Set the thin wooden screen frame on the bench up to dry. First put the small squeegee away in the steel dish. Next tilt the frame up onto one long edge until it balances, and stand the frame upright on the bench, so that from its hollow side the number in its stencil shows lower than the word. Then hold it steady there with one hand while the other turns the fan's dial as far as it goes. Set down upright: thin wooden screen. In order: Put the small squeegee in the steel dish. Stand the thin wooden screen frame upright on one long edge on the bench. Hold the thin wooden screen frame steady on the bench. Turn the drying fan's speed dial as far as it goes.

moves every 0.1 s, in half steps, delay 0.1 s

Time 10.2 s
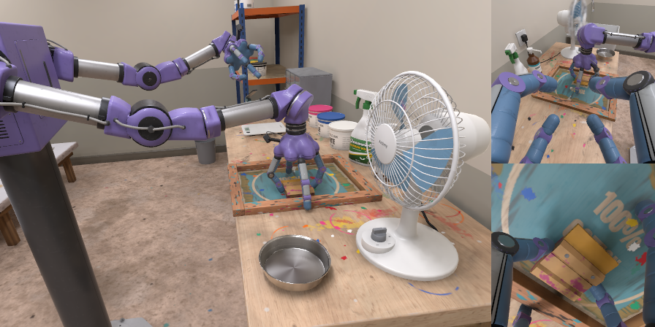C524 R535617470503600500599497510079t500450678i617500676m500549678r383500676 L504536573540534415447433448070t500545679i545500679m500455679r455500679

R500426492
R502416466500498504500
R503422438498496508500
R503442412499494510500
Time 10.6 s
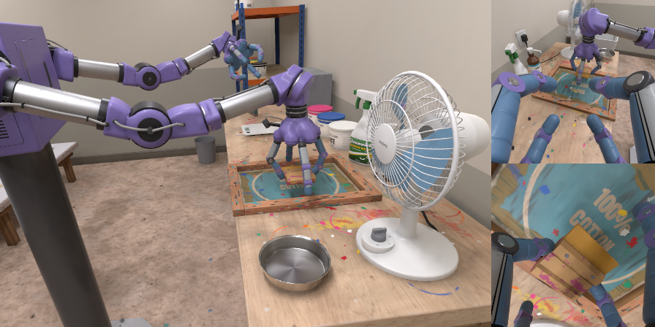C524 R535602465502600500599498511079t500451678i615500677m500549678r385500677 L504536573540534415447433448070t500545679i545500679m500455679r455500679

R499468398501494510500
R496488388500496508500
R492500386498496508500
R488506388
